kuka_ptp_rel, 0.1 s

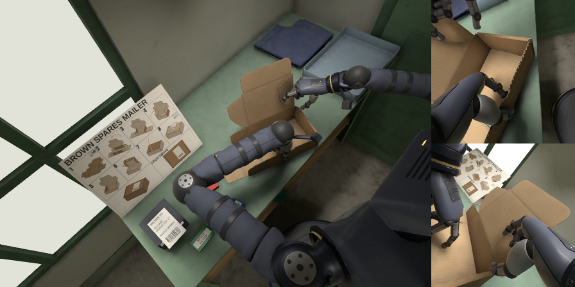R joints 70 58 -68 115 78 -37 4, 540 -107 927, 26 33 -91, 56 72 42, 42, tips 15 8 124, 16 86 125, 7 43 74, -10 41 67, -22 39 60. L joints 86 28 -90 117 71 -75 54, 417 6 837, -24 14 -96, -76 59 28, 38, tips 20 -30 124, 25 -51 125, 3 -116 126, -8 -23 92, -21 -38 94. Torso joints 574. Camera 69 321 1712, 51 -11 -86, -43 -89 -14

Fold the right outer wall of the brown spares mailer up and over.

R: PTP_REL {A1 -0.28, A2 2.88, A3 0.64, A4 2.45, A5 2.52, A6 -0.18, A7 -1.30}
R: GRIP(43.1)
L: GRIP(22.7)
